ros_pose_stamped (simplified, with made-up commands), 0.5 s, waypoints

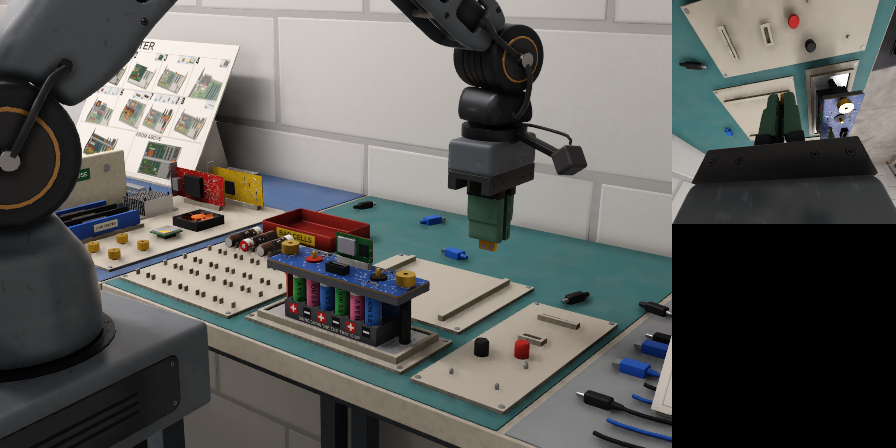R 517 -211 933, 0 0 -100, -100 9 0, 6. Base. Camera -319 -603 1213, 78 56 -29, 58 -81 -1
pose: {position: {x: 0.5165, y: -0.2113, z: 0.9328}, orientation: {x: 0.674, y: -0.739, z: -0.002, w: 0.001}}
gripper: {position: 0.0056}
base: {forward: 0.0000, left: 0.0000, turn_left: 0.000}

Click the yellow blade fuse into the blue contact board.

pose: {position: {x: 0.4519, y: -0.0987, z: 0.9686}, orientation: {x: 0.674, y: -0.739, z: -0.004, w: 0.001}}
gripper: {position: 0.0000}
base: {forward: 0.0001, left: 0.0000, turn_left: 0.000}
